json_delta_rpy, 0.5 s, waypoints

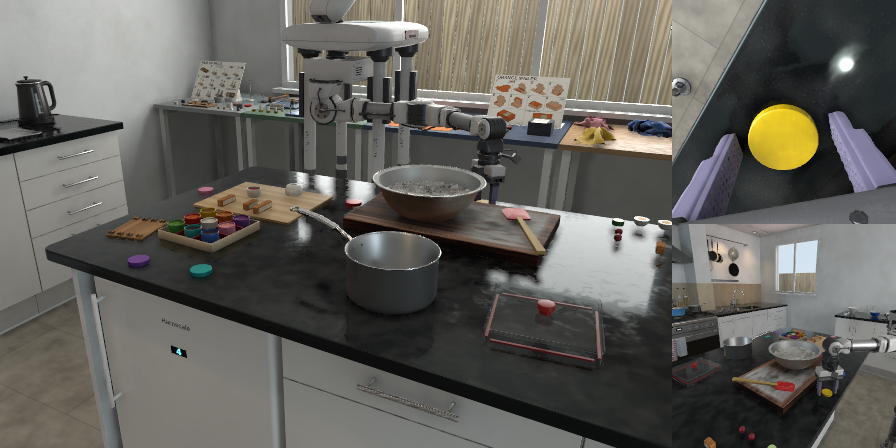R 426 658 12, 0 0 -100, 66 75 0, 66. Base. Camera 2058 1049 557, -82 -45 -36, -49 87 0

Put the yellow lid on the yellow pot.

{"arm": {"position": {"x": -0.1, "y": 0.0, "z": 0.1}, "grip": 0.34}, "base": {"forward": 0.0, "left": -0.1, "turn_left": 0.0}}
